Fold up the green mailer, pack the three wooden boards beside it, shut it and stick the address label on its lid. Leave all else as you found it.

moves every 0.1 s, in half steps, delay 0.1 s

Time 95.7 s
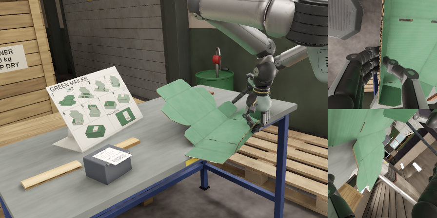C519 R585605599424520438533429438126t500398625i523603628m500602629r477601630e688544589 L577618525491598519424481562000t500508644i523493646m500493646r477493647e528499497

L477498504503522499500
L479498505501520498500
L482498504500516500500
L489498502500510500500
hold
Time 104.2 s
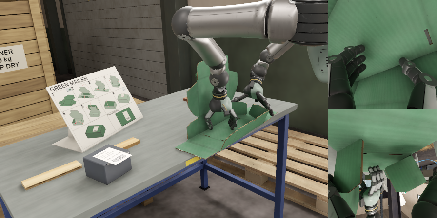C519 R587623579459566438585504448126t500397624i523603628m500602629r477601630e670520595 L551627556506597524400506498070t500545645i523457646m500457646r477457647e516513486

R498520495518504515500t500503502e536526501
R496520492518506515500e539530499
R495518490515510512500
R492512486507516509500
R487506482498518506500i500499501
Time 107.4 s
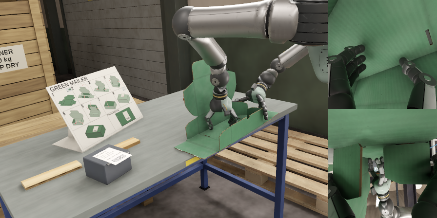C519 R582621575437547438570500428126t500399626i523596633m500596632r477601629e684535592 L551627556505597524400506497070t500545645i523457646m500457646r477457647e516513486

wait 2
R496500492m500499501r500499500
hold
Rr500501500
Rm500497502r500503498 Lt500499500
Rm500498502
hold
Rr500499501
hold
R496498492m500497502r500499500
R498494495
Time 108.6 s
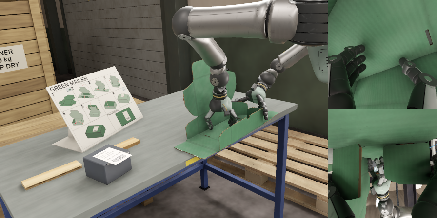C519 R582621574437547438570500429126t500399626i523596633m500597633r477602629e684535592 L551627556506597524400506497070t500545645i523457646m500457646r477457647e516513486

R498488495 Li500500501
Rr500499501
hold
Lt500499502
Rt500502502
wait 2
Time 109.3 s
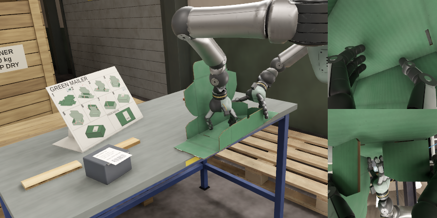C519 R582620574437547438570499429126t500399626i523596633m500595633r477599631e684534593 L551627556506597524400506497070t500545645i523457647m500457646r477457647e516513486

Li500499500
Lt500499501
hold
R497496497
hold
Li500499499
hold
R498496499t500501500m500499500 Lt500499500
R502496501t500499499i500499500m500502498r500499500
R502498501i500496502r500495502
Ri500496502 Li500501500
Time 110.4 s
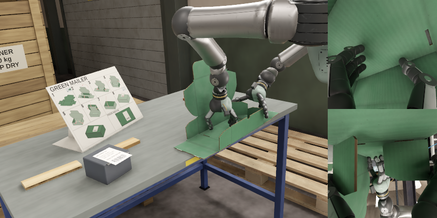C519 R583619575437547437571500429126t500398625i523594634m500596632r477596632e684534593 L551627556506597524400506497069t500544645i523456646m500457646r477457647e516513486

R500500500i500495503r500494503
Ri500500499m500499500r500500501
Rt500504504i500499501m500497502r500499501 Lt500500501
Rr500498501
Rm500499501
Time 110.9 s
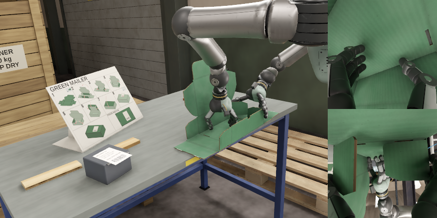C519 R583619575438547437571500429126t500399626i523591635m500595633r477593635e684534593 L551627556506597524400506497069t500544644i523457646m500457646r477457647e516514486

Rt500503502 Lt500500502
Rt500501500i500500499r500501500
Rt500499500i500498501m500501500r500500501
Rt500504503i500496502m500498501r500497502
hold
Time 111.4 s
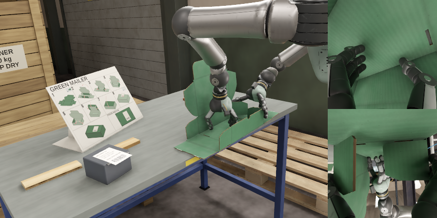C519 R583619575438547437571500429126t500399626i523590636m500596633r477593635e684534593 L551627556506597524400506497070t500545645i523457646m500457646r477457647e516513486

Rt500505504i500497502
hold
Rr500499500
Lt500499501
Rt500503503i500497502
Rr500499501
Rt500502502i500498501
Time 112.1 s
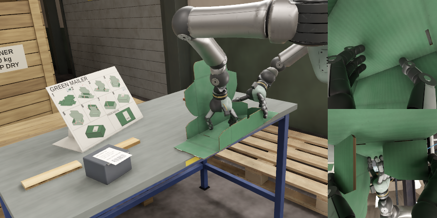C519 R583619575437547438571500429126t500401628i523589637m500593634r477590635e685534593 L551627556505597524400506497070t500545645i523457646m500457646r477457647e516513486

R500500496t500501500i500499500r500499500
Rt500499500i500501500m500499501r500501500
Rm500495503r500501499
Rt500505504i500498501m500498501r500498501 Lt500499500
Rm500499500
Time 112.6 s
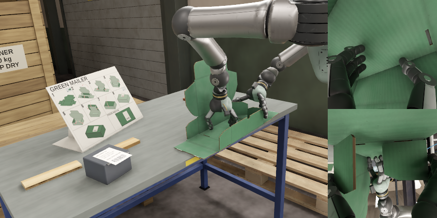C519 R583619575437547438571500429126t500398626i523590636m500592635r477591635e685534593 L551627556505597524400506497070t500545645i523457646m500457646r477457647e516513486

Rt500507505i500497502m500499500r500498502
Rm500499501
Rt500504503
Ri500497501m500498501r500498501 Li500500501
hold
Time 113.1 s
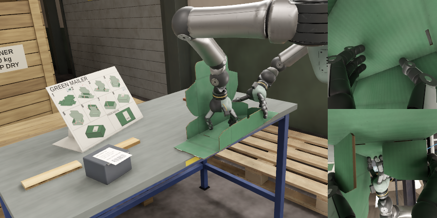C519 R583619575437547438570500429126t500402629i523589637m500592635r477590636e685534593 L551627556506597524400506497070t500545644i523457646m500457646r477457647e516514486

Lt500499502
hold
hold
Rt500501501i500499501
Rt500499500i500501500
Rt500502502i500499501m500499501r500499501
